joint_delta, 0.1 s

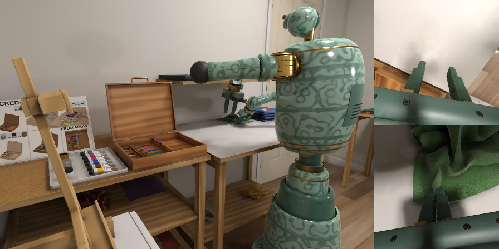R joints 66 40 -87 87 44 -67 -85, 615 -252 26, 64 -10 -76, -15 -99 1, 5. L joints 92 48 -91 137 107 -109 34, 369 169 179, 20 1 -98, -98 -1 -20, 40. Torso joints 332. Base. Camera -412 1126 397, 74 -63 -23, -65 -76 0

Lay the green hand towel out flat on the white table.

R488499502549496449546499 B500500500
